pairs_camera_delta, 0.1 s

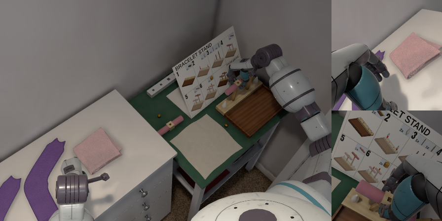R 344 -131 1520, 6 66 75, -67 -53 52, 25, tips 21 35 153, 30 81 154, 5 80 154. L -308 255 1149, 0 55 83, 52 71 -48, 60, tips 21 -18 153, 30 -98 154, 6 -98 154. Base. Camera 1364, 0 -55 -83

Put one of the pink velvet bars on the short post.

R: position x=+0 y=+4 z=+5 grip=-15 thumb thumb_x=+0 thumb_y=+16 thumb_z=-4 index index_x=+0 index_y=-9 index_z=-3 middle middle_x=+0 middle_y=-7 middle_z=-3 | L: position x=+0 y=+0 z=+0 grip=+1 thumb thumb_x=+0 thumb_y=+0 thumb_z=+0 index index_x=+0 index_y=+0 index_z=+0 middle middle_x=+0 middle_y=+0 middle_z=+0 | base forward=+0 left=+0 turn_left=+0.0
